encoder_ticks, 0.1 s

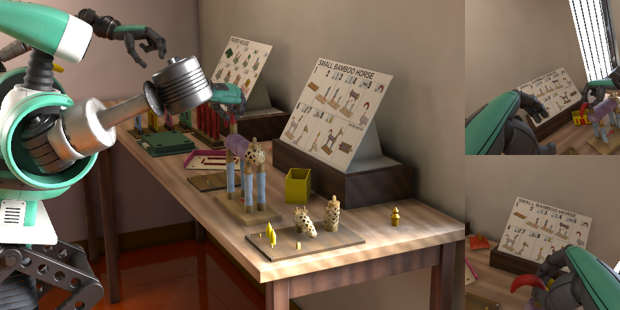R joints 130 30 -105 113 50 -60 111, 573 51 230, 33 40 -85, 94 -9 32, 8, tips 17 35 123, 23 60 125, 7 57 125, -10 43 56, -22 41 51. L joints 77 114 -34 124 136 -44 3, 430 286 363, 30 -47 -83, -87 22 -45, 39, tips 15 -20 124, 24 -74 125, 6 -74 125, -10 -41 66, -21 -39 60. Torso joints 164. Base. Camera -84 -1596 635, 36 89 -28, 93 -38 -3
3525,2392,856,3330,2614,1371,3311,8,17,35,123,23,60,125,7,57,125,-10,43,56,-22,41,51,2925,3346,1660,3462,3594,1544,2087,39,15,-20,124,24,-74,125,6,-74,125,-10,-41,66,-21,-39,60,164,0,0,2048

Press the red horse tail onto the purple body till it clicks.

3528,2391,851,3330,2620,1374,3313,0,17,55,116,21,50,122,6,45,120,-10,43,56,-22,41,51,2923,3344,1662,3461,3592,1544,2088,39,15,-20,124,24,-74,125,6,-73,125,-10,-41,65,-21,-39,60,165,0,0,2048
